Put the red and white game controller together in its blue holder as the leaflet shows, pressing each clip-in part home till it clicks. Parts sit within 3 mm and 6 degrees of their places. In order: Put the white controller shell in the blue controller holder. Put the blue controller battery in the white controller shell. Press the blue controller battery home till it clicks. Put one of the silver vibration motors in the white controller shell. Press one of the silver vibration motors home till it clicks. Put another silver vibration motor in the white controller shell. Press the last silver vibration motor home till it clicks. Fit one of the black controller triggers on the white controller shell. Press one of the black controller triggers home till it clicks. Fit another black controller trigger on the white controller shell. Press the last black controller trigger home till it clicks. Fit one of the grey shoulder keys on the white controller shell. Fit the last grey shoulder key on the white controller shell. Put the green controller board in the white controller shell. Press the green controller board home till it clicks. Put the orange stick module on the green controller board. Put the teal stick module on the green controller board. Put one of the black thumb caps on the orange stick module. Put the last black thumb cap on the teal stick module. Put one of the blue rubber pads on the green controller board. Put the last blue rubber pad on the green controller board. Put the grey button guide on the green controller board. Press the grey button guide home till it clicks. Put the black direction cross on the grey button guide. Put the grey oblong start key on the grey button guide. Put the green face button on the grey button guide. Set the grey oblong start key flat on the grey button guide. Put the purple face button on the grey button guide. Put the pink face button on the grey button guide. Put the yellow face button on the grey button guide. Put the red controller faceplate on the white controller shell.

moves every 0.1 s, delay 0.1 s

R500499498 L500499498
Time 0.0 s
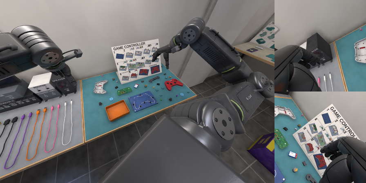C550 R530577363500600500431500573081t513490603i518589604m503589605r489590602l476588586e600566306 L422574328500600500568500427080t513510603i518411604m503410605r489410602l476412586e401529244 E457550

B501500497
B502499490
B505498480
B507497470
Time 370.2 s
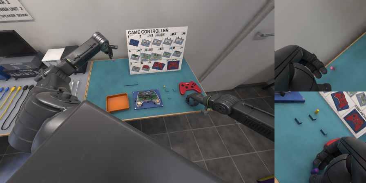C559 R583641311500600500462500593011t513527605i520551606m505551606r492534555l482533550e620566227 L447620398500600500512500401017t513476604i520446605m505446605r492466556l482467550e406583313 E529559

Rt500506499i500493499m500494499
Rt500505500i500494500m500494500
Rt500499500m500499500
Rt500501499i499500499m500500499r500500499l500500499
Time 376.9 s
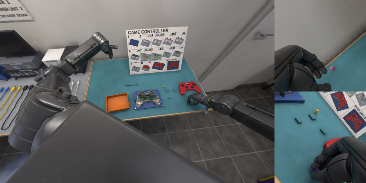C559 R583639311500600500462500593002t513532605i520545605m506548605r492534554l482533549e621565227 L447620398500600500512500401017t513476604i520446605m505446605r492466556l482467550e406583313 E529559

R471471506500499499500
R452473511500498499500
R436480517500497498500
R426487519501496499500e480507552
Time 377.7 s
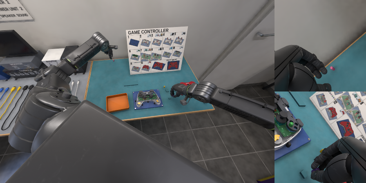C559 R548628320503600500457501590002t513532605i520545605m506548605r492534554l482533549e610567252 L447620398500600500512500401017t513476604i520446605m505446605r492466556l482467550e406583313 E529559

R445501513e467510539
R457504510502498500500e472508530
R472507505e480508519
R485509502501499500500
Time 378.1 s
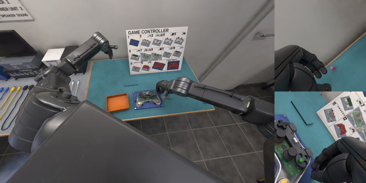C559 R530629325504600501455501589002t513532605i520545605m506548605r492534554l482533549e601570263 L447620398500600500512500401017t513476604i520446605m505446605r492466556l482467550e406583313 E529559

R494507500
hold
hold
hold
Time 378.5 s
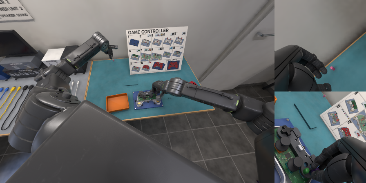C559 R527631325504600502454500589002t513532605i520545605m506548605r492534554l482533549e599572264 L447620398500600500512500401017t513476604i520446605m505446605r492466556l482467550e406583313 E529559

hold
R500500498
R501502498
R501503498
R501503499
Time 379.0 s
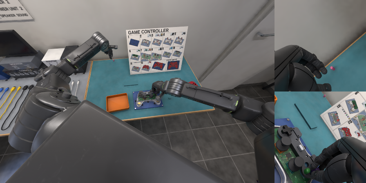C559 R527631325504600502454500589002t513532605i520545605m506548605r492534554l482533549e599572263 L447620398500600500512500401017t513476604i520446605m505446605r492466556l482467550e406583313 E529559

hold
R500502500
R500502499
R500502499
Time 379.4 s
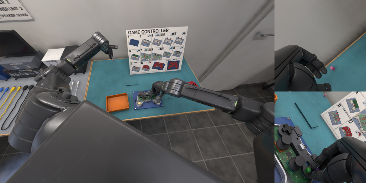C559 R527632325504600502454500589002t513532605i520545605m506548605r492534554l482533549e599573264 L447620398500600500512500401017t513476604i520446605m505446605r492466556l482467550e406583313 E529559

R501502498
R501503498
R501503499
R500504499
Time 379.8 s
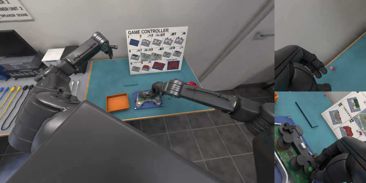C559 R527633325504600502454500589002t513532605i520545605m506548605r492534554l482533549e599573263 L447620398500600500512500401017t513476604i520446605m505446605r492466556l482467550e406583313 E529559

hold
R500499499
R501499499
hold
